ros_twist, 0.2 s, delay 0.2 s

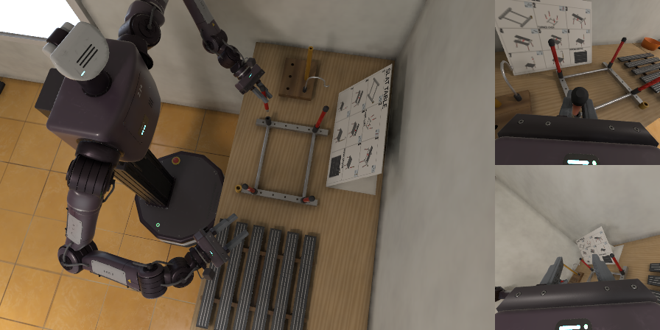R 467 -254 400, 64 77 -4, 54 -49 -68, 56. L 442 281 181, 76 -41 -50, -44 -90 8, 15. Base. Camera 605 -428 1541, -13 30 -95, 98 21 -6

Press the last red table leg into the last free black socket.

right_twist: {linear: {x: -0.001, y: 0.000, z: 0.002}, angular: {x: 0.02, y: 0.02, z: 0.00}}
right_gripper: {position: 0.059}
left_twist: {linear: {x: 0.000, y: -0.003, z: -0.002}, angular: {x: 0.00, y: 0.00, z: 0.00}}
left_gripper: {position: 0.000}
cmd_vel: {linear: {x: 0.000, y: 0.000}, angular: {z: 0.00}}
